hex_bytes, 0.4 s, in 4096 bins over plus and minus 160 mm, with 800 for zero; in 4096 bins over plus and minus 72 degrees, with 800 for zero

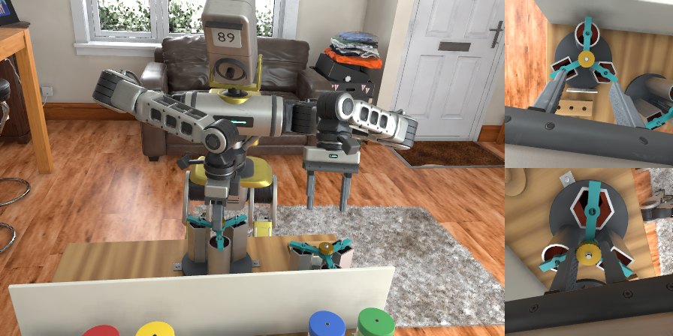R -45 539 782, 0 100 0, 7 0 100, 31. L 186 457 742, -1 94 -34, -100 -1 1, 60. Base. Camera 675, 3 45 89, 100 -6 0

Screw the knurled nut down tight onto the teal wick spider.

8008008008008008079E8800800800800800800758800800800
